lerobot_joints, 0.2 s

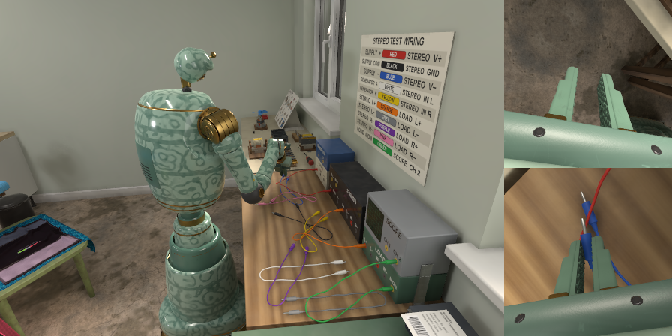R joints 22 6 -25 106 45 -106 36, 500 -90 55, 42 22 -88, 45 -89 -1, 10. L joints -5 70 13 109 91 -88 40, 445 503 160, 39 1 -92, 1 -100 -1, 23. Torso joints 314. Base. Camera -428 -1106 707, 53 74 -41, 79 -60 -7
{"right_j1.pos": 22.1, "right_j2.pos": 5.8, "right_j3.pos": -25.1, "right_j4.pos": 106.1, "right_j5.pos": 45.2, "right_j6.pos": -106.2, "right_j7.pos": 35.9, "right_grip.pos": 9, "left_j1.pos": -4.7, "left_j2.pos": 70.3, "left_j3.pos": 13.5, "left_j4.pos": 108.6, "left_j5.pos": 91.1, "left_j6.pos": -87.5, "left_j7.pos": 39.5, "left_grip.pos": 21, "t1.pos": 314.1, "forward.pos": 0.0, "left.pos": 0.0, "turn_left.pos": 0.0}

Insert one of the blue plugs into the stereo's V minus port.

{"right_j1.pos": 19.6, "right_j2.pos": 5.9, "right_j3.pos": -20.1, "right_j4.pos": 111.7, "right_j5.pos": 45.4, "right_j6.pos": -113.3, "right_j7.pos": 43.1, "right_grip.pos": 0, "left_j1.pos": -4.7, "left_j2.pos": 70.3, "left_j3.pos": 13.5, "left_j4.pos": 108.7, "left_j5.pos": 91.1, "left_j6.pos": -87.5, "left_j7.pos": 39.6, "left_grip.pos": 21, "t1.pos": 314.1, "forward.pos": 0.0, "left.pos": 0.1, "turn_left.pos": 0.0}
